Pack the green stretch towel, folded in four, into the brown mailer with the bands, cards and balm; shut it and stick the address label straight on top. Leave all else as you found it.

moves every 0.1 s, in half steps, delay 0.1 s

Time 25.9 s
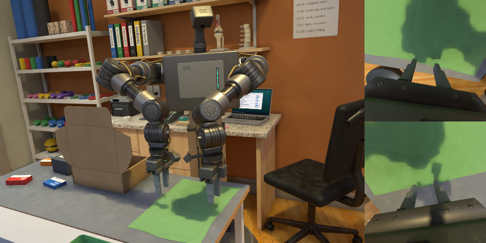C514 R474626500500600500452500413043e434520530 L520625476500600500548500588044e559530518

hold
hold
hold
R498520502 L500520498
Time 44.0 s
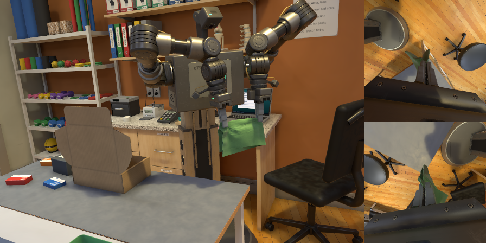C514 R540577525514599495473508596004e473493516 L576576537499600491529491405002e624478570

B489499581
B490499580
B491499576
B491499570
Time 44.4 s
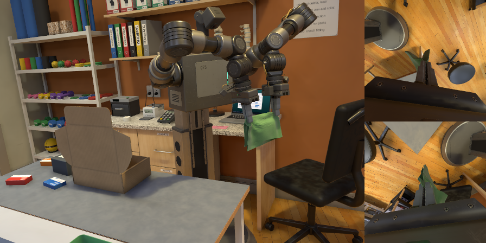C514 R565577537515599499450508586004e502493512 L597576557501600490551491414002e637478601

B492499564
B493499556
R496500497 B494500549
L498500498 B495500540
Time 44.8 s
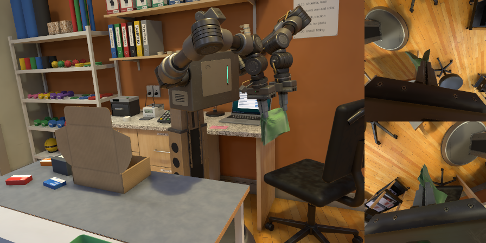C514 R583577550515599502434508575004e526493513 L610576576503600491566491425002e641478626

L498500498 B496500529
B497500519
R496500497
L496498497
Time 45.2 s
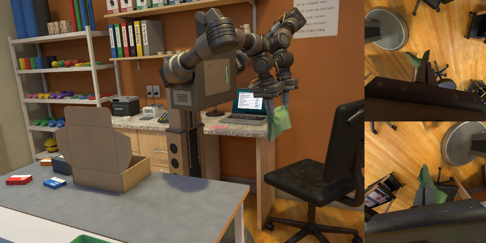C514 R591577558514599503428508568004e537493515 L615576586504600491573491432002e641478639

hold
hold
hold
L502500502
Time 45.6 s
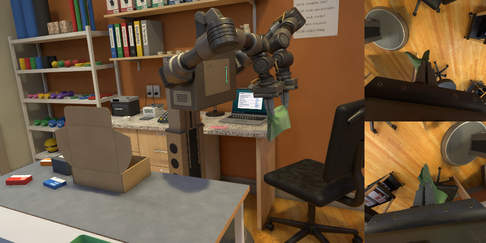C514 R590577557515599503427508568004e537493515 L615576585504600491573491432002e640478639

hold
hold
hold
hold
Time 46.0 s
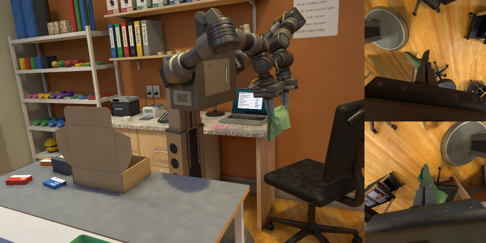C514 R590577558515599503427508568004e537493515 L615576586504600491573491432002e640478639

B495500495
B485500487
B473501476
L491494503 B462501466
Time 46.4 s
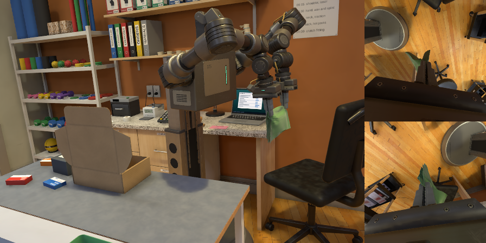C514 R588577558514599503428508569004e533493517 L613577585503600491572492431002e638478639

R489494504 B452502458
R491496503 L493496503 B444502451
L495498503 B439503447
B435503443
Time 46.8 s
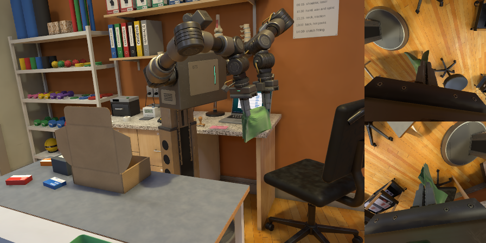C514 R562577564515599501437508577004e503493530 L590576588503600491563491423002e623478638

B433504441
B433504442
B437503446
B442503451
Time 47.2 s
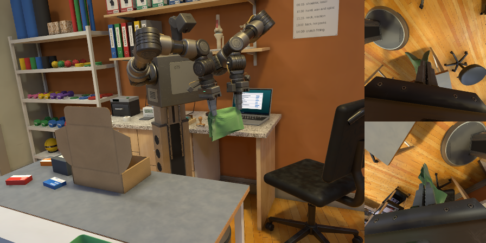C514 R527577578515599499452508587004e464493554 L559576597501600491549491413002e600478640

B449502455
B458502463
L505502497 B467501472
R503502496 B479501482
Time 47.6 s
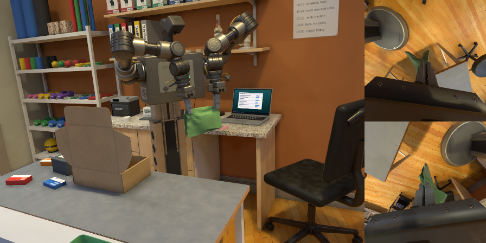C514 R502576594515599496464509593004e436493579 L537576609500600490537491408002e583478646

R505502497 L507502497
hold
hold
R503502496
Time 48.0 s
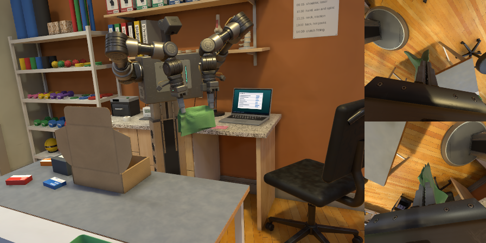C514 R497576599515599496466509594004e431493585 L532576612500600490534491406002e579478648

L495498503
hold
hold
hold
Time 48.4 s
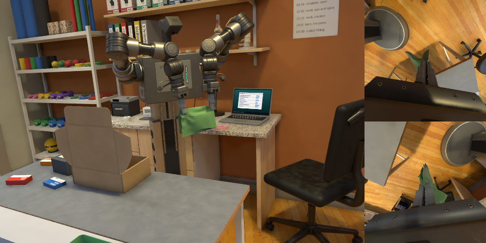C514 R497577598514599496466509594004e431493585 L532576612500600490534491406002e579478647

hold
hold
hold
hold
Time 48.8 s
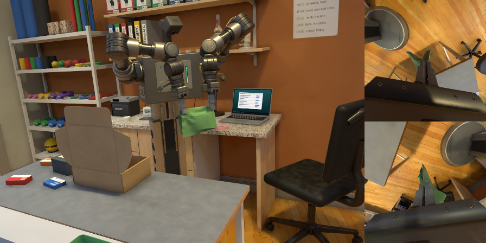C514 R498577598514599496467508594004e431493585 L533576611499600491534491406002e579478647

B501500497
B505500488
B511500475
B516499462
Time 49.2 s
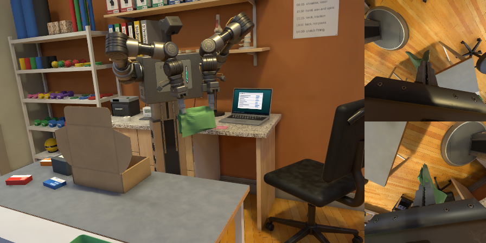C514 R497576597514599496468509594004e430493585 L532576611499600490533491406002e579478646

R495502495 L497502495 B521499449
L495502495 B525499440
B528498432
B530498425
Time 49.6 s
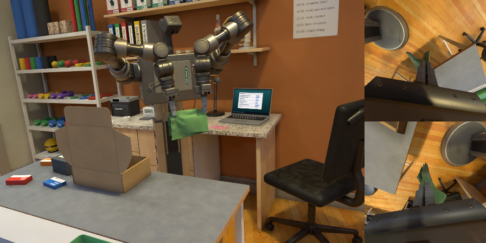C514 R484577587514599494480508598004e416493584 L520576596498600491520491403002e572478624

L498498500 B533497421
B534497419
B534497419
B533497422
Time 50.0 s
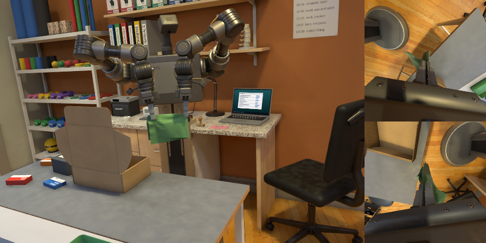C514 R460577575512599491502508600004e392493587 L497576575496600491498491400002e553478592

B532497425
B530497431
B527498439
B522498450
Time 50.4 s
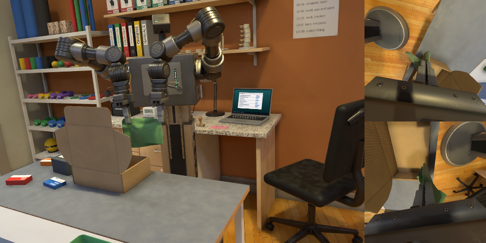C514 R433577569510599489524508597004e370493595 L469576560494600492476491403002e528478564

L504500503 B518498460
B513499472
R504498503 L506498503 B507499486
R506498501
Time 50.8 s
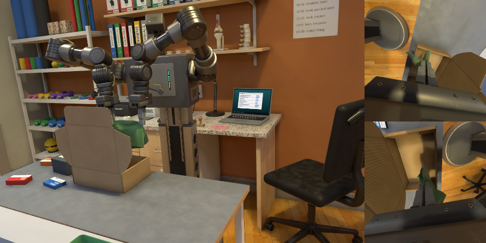C514 R417577567509599488536508593004e359493602 L452577555494600493464491407002e512478551

L506498501
hold
hold
hold
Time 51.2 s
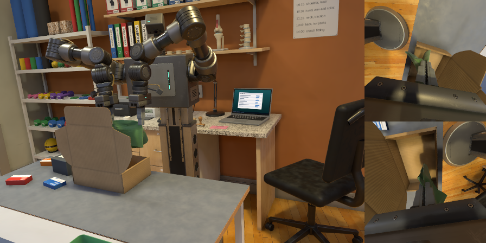C514 R417577567508599488537508593004e358493602 L452576554493600493464491407002e511478550

hold
hold
hold
B500500500
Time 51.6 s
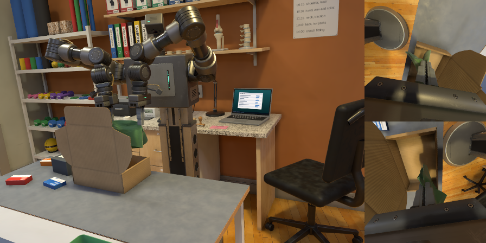C514 R417577567508599488537508593004e358493602 L452576554493600493463491407002e511478550

hold
hold
R464508496500506500500 L462508487500506500500
R431516490500512500500 L423518475500512500500
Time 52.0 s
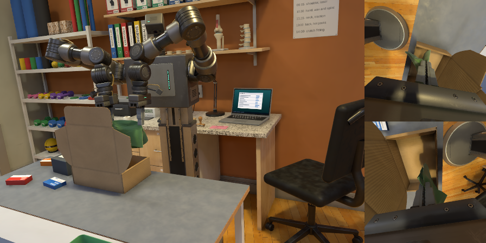C514 R417577567508599488537508592004e358493602 L452576554493600493463491407002e511478550

R407528484496516501500 L398530466496516499500
R408536478491514503500 L401536463491516503500
R424548469485512507500 L420550456485512507500
R444560458480508511500 L442560447478506512500
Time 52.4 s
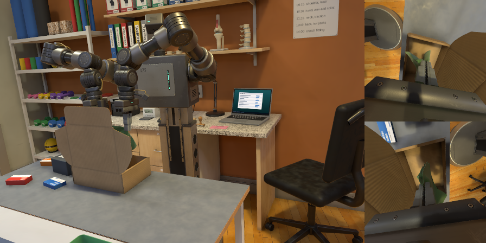C514 R402581564507599485545511589004e349498607 L436581549493599492455490411002e497484551

R462572447473504516500e494546487 L459574442473504516500
R469580444471502517500 L467582442469502515500
R476588453473500516500 L476588451473500514500
R483588469480500511500 L483588469480500511500
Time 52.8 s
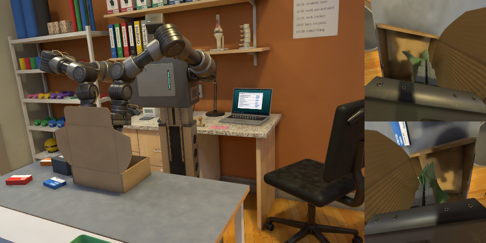C514 R393595555498595470546528584004e346507605 L426595538484596477454472416002e489494550

R497584495489500504500 L497584493491500507500e487574482
R511580518500500498500 L511582516500500500500e495572481
R524574539509500493500 L524576539509500495500
R530572552515500493500 L529574554516500491500
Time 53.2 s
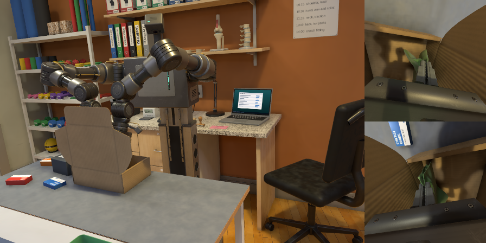C514 R392611553494593462545536582004e346520603 L425611535481593470455464418002e486508546

R530568560518500491500 L532570560520500489500
R532566562520500489500e503542494 L532566562520500489500
R530560560524500488500 L531560558522500488500
R529552554525500486510 L528552551524500488510
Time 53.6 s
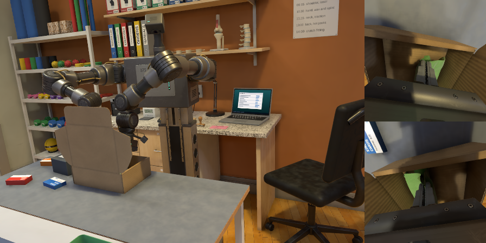C514 R397625563500596473547524585004e347529601 L431625546486597481454477415002e485518545

R520532536518500491507 L520532536518500491508
R509514518509500495518 L511514518509500495514
R503502507 L505502509
R503500505 L503500505500500500500
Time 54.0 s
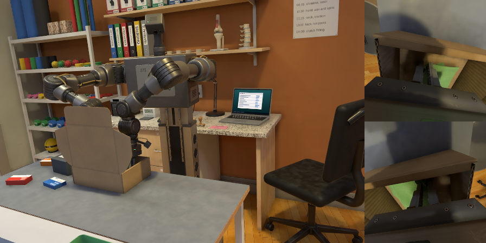C514 R401632571506599485548511587011e347534601 L434632554492599492453489413010e485524544

hold
hold
hold
hold
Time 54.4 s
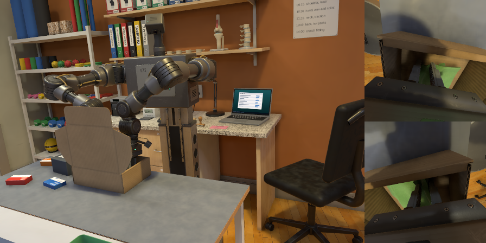C514 R401632571506599485548510587022e347535601 L435632554492599492453489413022e485524544

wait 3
R500498502 L498500500
hold
hold
R502500500
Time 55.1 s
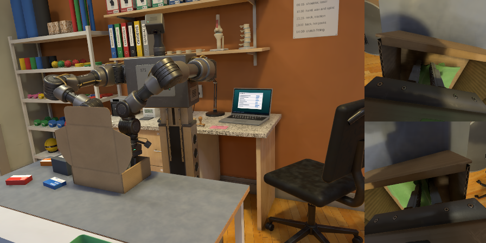C514 R401632572506599485548510587022e347534601 L434632554492599492453489413022e485524544

hold
hold
R507486519507500495500 L509484520509500495500
R514466535515500493500 L516464535518500491500
R512430526518500491500 L510428524520500491500
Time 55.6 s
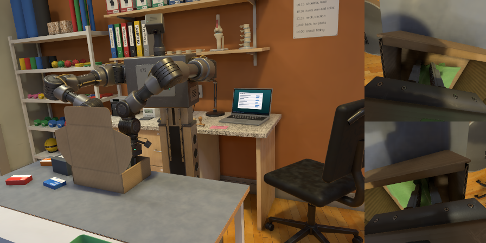C514 R402631573507599487548509587022e347534602 L435631555493600494452491412022e485523544

R501404504516500491500e490426510 L502400502515500493500
R488392488511498494500 L499388482511500494500
R474398485509498497509 L507392471507498497503
R443428502506492503500 L539416460
